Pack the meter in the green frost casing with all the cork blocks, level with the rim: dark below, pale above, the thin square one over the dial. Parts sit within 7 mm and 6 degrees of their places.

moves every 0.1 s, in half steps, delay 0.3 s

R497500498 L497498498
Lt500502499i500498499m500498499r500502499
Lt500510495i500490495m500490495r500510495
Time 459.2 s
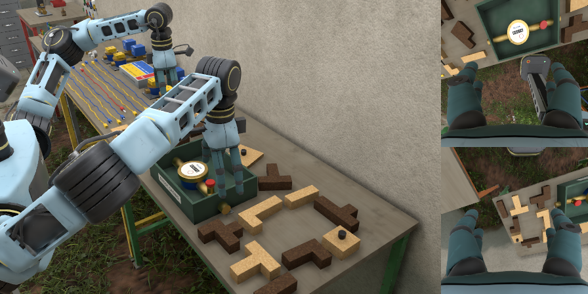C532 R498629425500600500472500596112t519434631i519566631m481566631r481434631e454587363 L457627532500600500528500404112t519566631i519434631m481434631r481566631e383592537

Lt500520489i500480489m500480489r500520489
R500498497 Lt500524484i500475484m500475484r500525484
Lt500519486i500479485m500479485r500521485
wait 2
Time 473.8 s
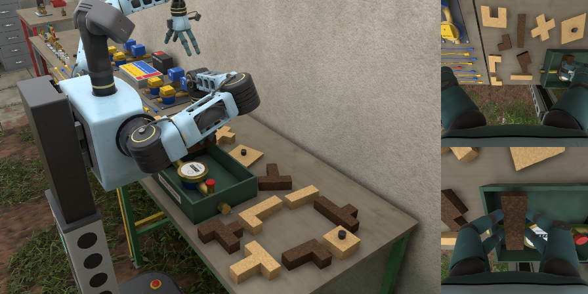C532 R480685559500600500554500416031t519477630i519524631m481524631r481477630e510614491 L461627626500600500554500416112t519593614i519406613m481406613r481594613e389592610

hold
R500502497
R496528495
R495558494497500500500
R495586494
R498596496
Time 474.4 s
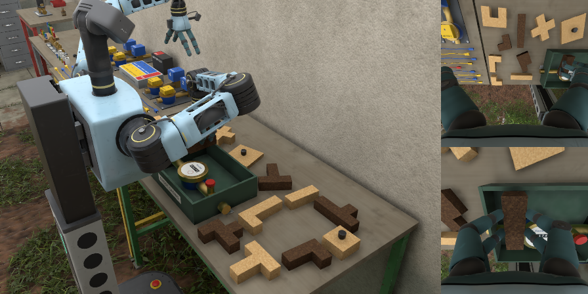C532 R480686559500600500554500416031t519477630i519524631m481524631r481477630e511614491 L461627626500600500554500416112t519593614i519406613m481406613r481594613e389592610

R501586496
R501566498
R501538498
R500518497
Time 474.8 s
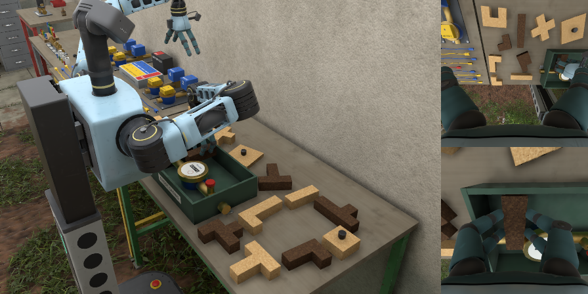C532 R480699559500600498555499416031t519477630i519524631m481524631r481477630e511619493 L461627626500600500554500416112t519593614i519406613m481406613r481594613e389592610

hold
hold
hold
Rt500507498i500486495m500486495r500513496
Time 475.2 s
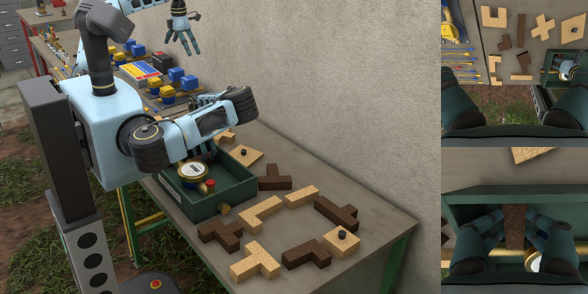C532 R480706559500600499554499416031t519477630i519524631m481524631r481477630e510624494 L461627626500600500554500416112t519593614i519406613m481406613r481594613e389592610

Rt500499500i500499500m500501500r500501500
Rt500498500i500502500m500502500r500498500
Rt500496500i500504500m500504500r500496500
Ri500504500m500504500r500496500
Rm500503500
Rt500498500m500502500r500497500
Ri500502500m500502500
Rt500498501
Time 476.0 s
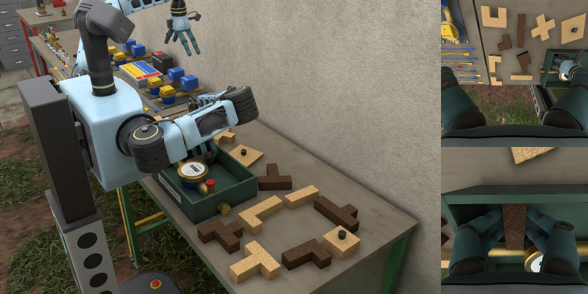C532 R480706559500600499554499416041t519472630i519529631m481529631r481472631e510624494 L461627626500600500554500416112t519593614i519406613m481406613r481594613e389592610

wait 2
R500464497
R500428497e501462488
R500402497e501446483
R500402497
R500430497
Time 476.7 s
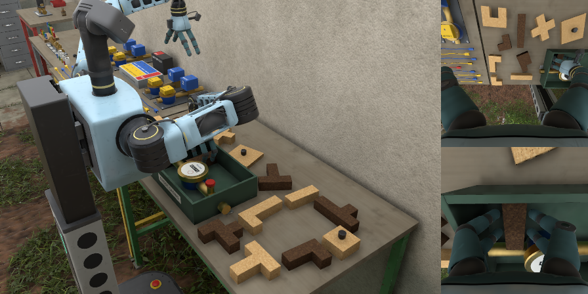C532 R480705559500600499554499416044t519470631i519530631m481530631r481470631e510623494 L461627626500600500554500416112t519593614i519406613m481406613r481594613e389592610

R500462497
hold
hold
hold
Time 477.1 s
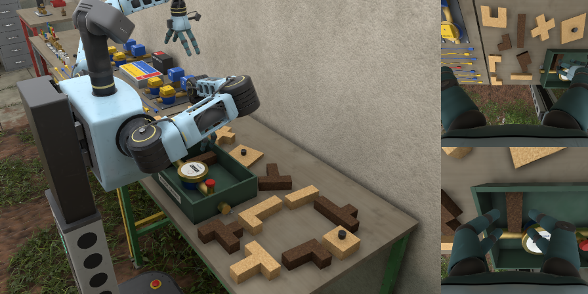C532 R480689559500600499554499416044t519470631i519530631m481530631r481470631e510615491 L461627626500600500554500416112t519593614i519406613m481406613r481594613e389592610

hold
R488506506502500501500t500488500i500512500m500512500r500487500
R476512515t500476500i500524500m500524500r500476500
R469516521t500474500i500526500m500526500r500473500
R470514520
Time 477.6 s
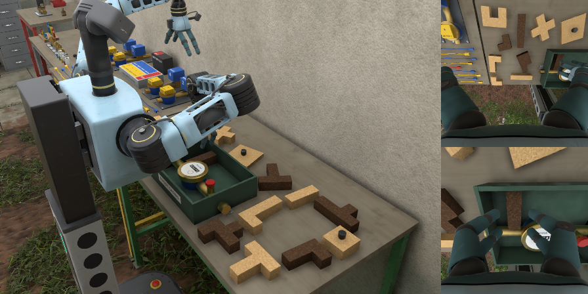C532 R480688559500600499554499416044t519470631i519530631m481530631r481470631e510614491 L461627626500600500554500416112t519593614i519406613m481406613r481594613e389592610

R478512516503500500500
R485508509
Ri500502500m500502500
hold
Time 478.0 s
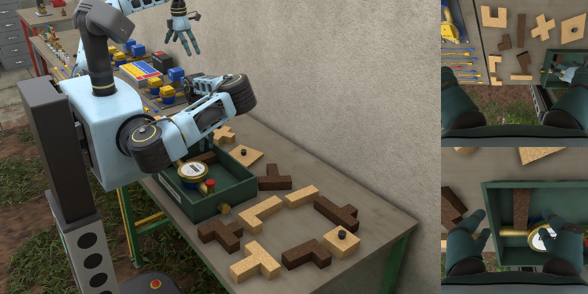C532 R475691562499600499554500416096t519443631i519555631m481555631r481444631e508616496 L461627626500600500554500416112t519593614i519406613m481406613r481594613e389592610

hold
hold
hold
R498534496
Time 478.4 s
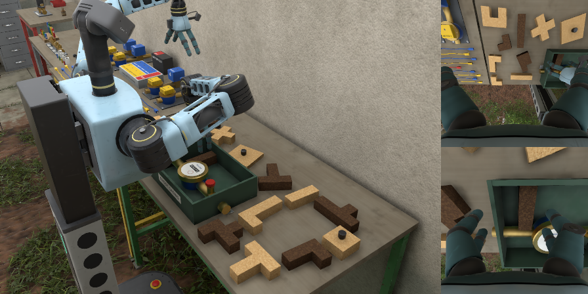C532 R474692563500600500555500416100t519442631i519558631m481558631r481442631e507617497 L461627626500600500554500416112t519593614i519406613m481406613r481594613e389592610

R498566496
R498582496
R497572500
R489546511
R481522525
R473506535
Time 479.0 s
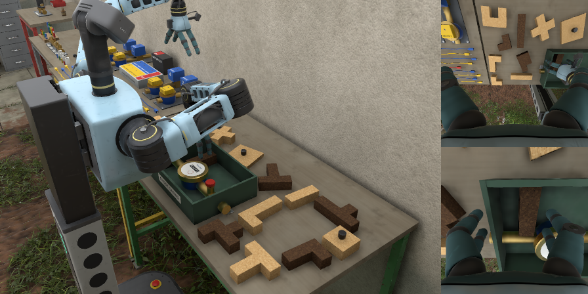C532 R474700563500600500555500416100t519442631i519558631m481558631r481442631e507621498 L461627626500600500554500416112t519593614i519406613m481406613r481594613e389592610

R471500541
R474498538
R478498529
R487498517
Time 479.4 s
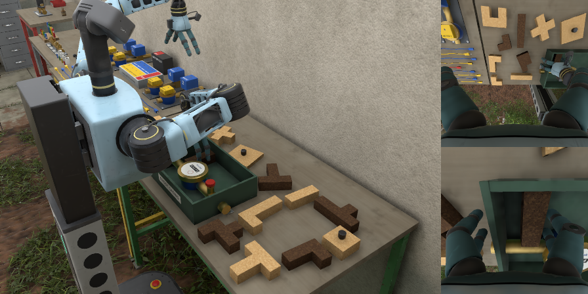C532 R471706568499600500555500416100t519442631i519558631m481558631r481442631e502625503 L461627626500600500554500416112t519593614i519406613m481406613r481594613e389592610

R492492507
R498464499
R502430494
R502406494
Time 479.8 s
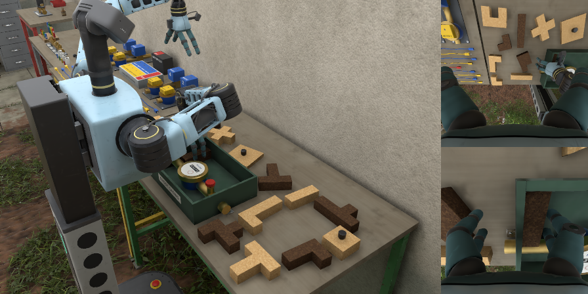C532 R468706573500600500555500416100t519442631i519558631m481558631r481442631e499626507 L461627626500600500554500416112t519593614i519406613m481406613r481594613e389592610

R502404494
R501430496
R500462497
hold
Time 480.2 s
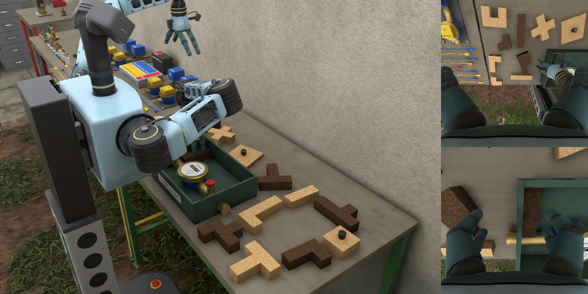C532 R468695572500600501555501416100t519442631i519558631m481558631r481442631e500620505 L461627626500600500554500416112t519593614i519406613m481406613r481594613e389592610

hold
hold
hold
R517498468t500511500i500488500m500488500r500513500 L496528502505516504500t500487509i500513509m500513509r500487509
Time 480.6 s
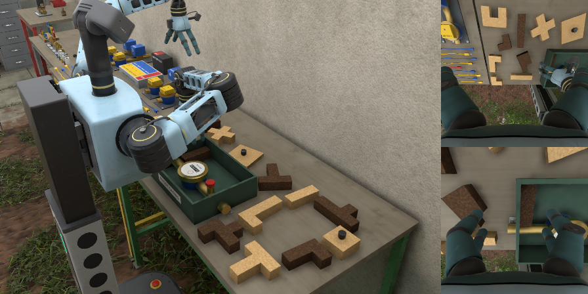C532 R468688572500600500555501416100t519442631i519558631m481558631r481442631e500618504 L461627626500600500554500416112t519593614i519406613m481406613r481594613e389592610

R537494435 L493558510507532508500
R562492399498502499500t500511500i500488500m500488500r500512500 L491588515509548515500t500487508i500513508m500513508r500487508
R575490376t500511500i500489500m500488500r500512500e574472390 L491600515511556516500t500490506i500511507m500511507r500489507e501544526
R582488364t500511500i500488500m500488500r500512500e573470369 L489606517509560517500t500491505i500510506m500510506r500490506
R584486358499502502500t500511500i500488500m500488500r500512500 L487608517508562519500t500487508i500511507m500511507r500489507
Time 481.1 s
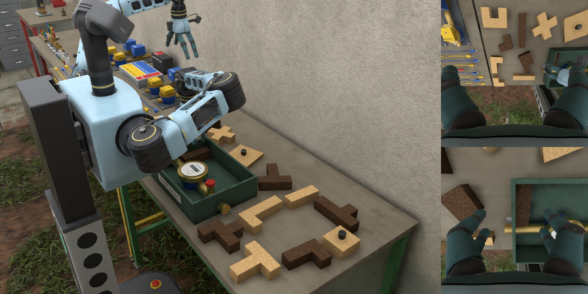C532 R470688569500600500555501416085t519450631i519551631m481551631r481450631e503617501 L461631627498600501548502413112t519584620i519413619m481413619r481587619e389594610

R582486357497504500500t500502500i500498500m500498500r500501500 L485608519507562520500t500488506i500513507m500513507r500487507
R584488358t500510498i500485498m500485498r500515498 L485610519506562522500t500489504i500512505m500512505r500488505e511546521
R585488356497504500500t500505500i500495500m500495500r500504500 L487610520506560522500t500489501i500512503m500512503r500488503e514550521
R585488356t500511498i500483497m500483497r500517497 L487610520505560524500t500488500i500510501m500510501r500490501e517554521
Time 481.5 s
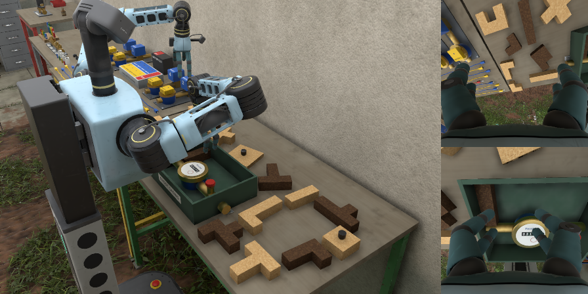C532 R485686545500600501553501415057t519464631i519537631m481537631r481464631e518612474 L459651631489599510512511401112t519570629i519427627m481427627r481573627e389602615

R585488356t500500501i500501501m500501501r500498501 L487610520503560525500t500489500i500513501m500513501r500487501e521550516
R585488356498502499500 L485610519502560527500t500497501i500507502m500507502r500493502e522550514
R584490358498504499500i500506501m500506501 L485610519499558527500t500485501i500526502m500526502r500474502e527544511
R584488358 L487606520499556527500t500498500i500503500m500503500r500497500e528544509
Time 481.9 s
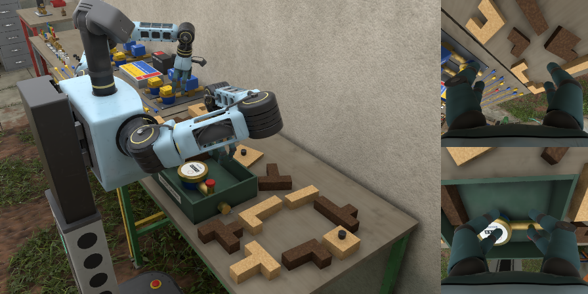C532 R500684522500600501552501414038t519472630i519526630m481526630r481474630e521613446 L456669635480596518476513404099t519555631i519440631m481440631r481560631e391610618

R584488358496504499500r500499500 L489592517497548523500e527544508
R582488357m500501500 L490574513498538519500t500497500i500505499m500505499r500495499e521538506
R584488358 L494548508499526512500t500503499i500496498m500496498r500504498
R582490357498502499500 L495528504500516507500
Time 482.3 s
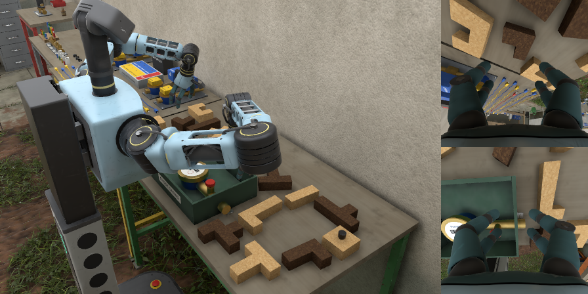C532 R512682502500600501550501414045t519469631i519531631m481531631r481469631e516617425 L454685639473593524447507415073t519545632i519456633m481456633r481544633e395616620

R585490356498504499500
R584490355 L497504500
R585488356496504499500 Li500499500m500499500r500501500
R583488359
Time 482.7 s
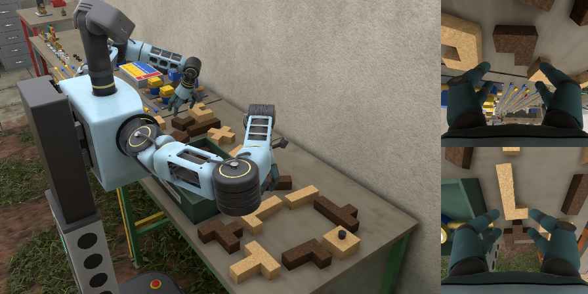C532 R528680476500600501549501413046t519469631i519531631m481531631r481469631e500629402 L453696641469591529432500427082t519550631i519451631m481451631r481549631e398621621

R573488375e468528483
R559490397498502499500e481518488
R536494434498502499500e491510495
Re498500499
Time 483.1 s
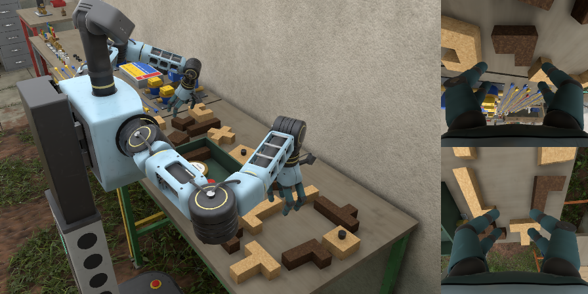C532 R541679456500600501548501412046t519469631i519531631m481531631r481469631e493634397 L453696641469591529431500427085t519551631i519449631m481449631r481551631e398621621

R504498488
hold
hold
hold
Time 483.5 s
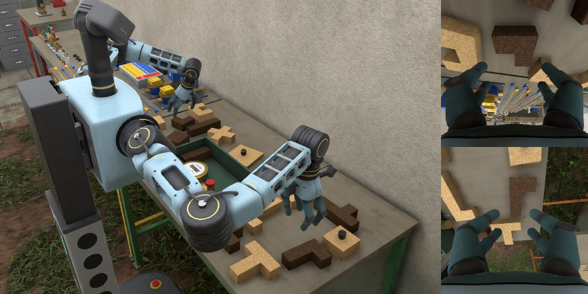C532 R548678442500600500547500412046t519469631i519531631m481531631r481469631e490636395 L453696641469591529431500427085t519551631i519449631m481449631r481551631e398621621

hold
hold
R498498503 L496498499
hold
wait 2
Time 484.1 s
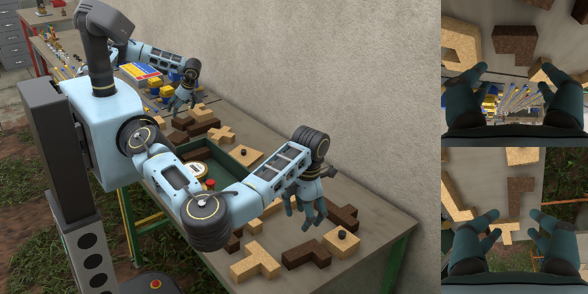C532 R549678442500600500547500412046t519469631i519531631m481531631r481469631e490636395 L453696641469591529431500427085t519551631i519449631m481449631r481551631e398621621

hold
L498524499
L497548500
L497562500502500501500
L497556500e512528501
